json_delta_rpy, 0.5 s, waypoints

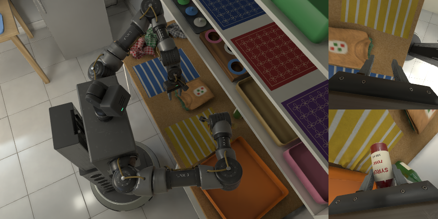R 601 -81 960, 40 21 -89, 36 86 37, 47. L 415 148 990, 2 -20 -98, -99 -17 1, 49. Base. Camera 129 -456 2175, 15 41 -90, 95 -30 2

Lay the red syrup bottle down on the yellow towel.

{"right": {"position": {"x": -73.2, "y": 19.1, "z": -5.4}, "rotation": {"roll": 9.6, "pitch": 26.4, "yaw": -19.5}, "grip": 0.34}, "left": {"position": {"x": -0.2, "y": 0.2, "z": 0.0}}}
